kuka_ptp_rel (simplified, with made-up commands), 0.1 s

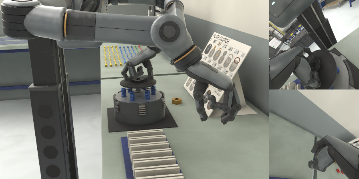R joints -44 78 33 110 74 -48 15, 429 -592 201, -1 1 -100, 98 -18 -1, 29, tips 17 24 124, 26 70 125, 6 70 125, -13 40 67. L joints 84 24 -96 97 -57 65 83, 249 -95 144, 0 0 -100, 99 15 0, 24, tips 17 -19 108, 27 -76 109, 6 -45 63, -14 -42 56. Torso joints 730. Base. Camera 273 -1323 493, -3 96 -29, 100 2 -4

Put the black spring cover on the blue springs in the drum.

L: PTP_REL {A1 -0.19, A2 -0.05, A3 -0.22, A4 0.01, A5 -0.19, A6 -0.23, A7 -0.05}
L: GRIP(9.2)
